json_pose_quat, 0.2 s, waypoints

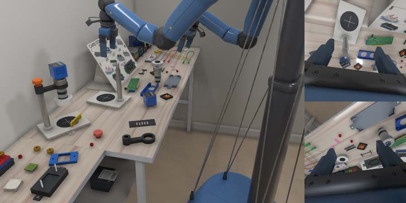R 526 -204 199, 33 4 -94, -10 100 1, 94. L 639 284 278, 16 -6 -99, 41 -91 12, 94. Base. Camera -366 1116 646, 59 -67 -45, -76 -65 -2
{"right": {"position": [0.526, -0.204, 0.199], "rotation": [0.167, -0.048, 0.985, 0.011], "gripper": 0.094}, "left": {"position": [0.639, 0.284, 0.278], "rotation": [0.044, 0.974, 0.212, 0.070], "gripper": 0.094}, "base": [0.000, 0.000, 0.000]}

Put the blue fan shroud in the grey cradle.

{"right": {"position": [0.525, -0.204, 0.200], "rotation": [0.168, -0.048, 0.985, 0.011]}, "left": {"position": [0.637, 0.284, 0.279], "rotation": [0.044, 0.974, 0.212, 0.071]}, "base": [0.026, 0.012, 0.000]}
